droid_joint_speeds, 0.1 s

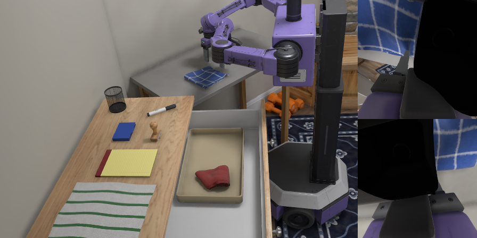R joints 100 58 75 107 -60 -91 -71, 515 -215 128, 4 5 -100, 55 83 7, 50. L joints 91 -14 84 72 -56 -107 87, 419 -150 124, 4 4 -100, -55 -83 -5, 42. Torso joints 632. Base. Camera 30 1670 1093, 30 -76 -57, -95 -27 -14

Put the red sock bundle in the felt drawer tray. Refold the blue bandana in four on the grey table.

[-0.10, -0.22, -0.06, -0.14, -0.05, 0.09, 0.12, 0.52, -0.02, 0.13, -0.09, 0.13, -0.02, 0.03, 0.07, 0.50, -0.001, 0.000, 0.000, 0.00]
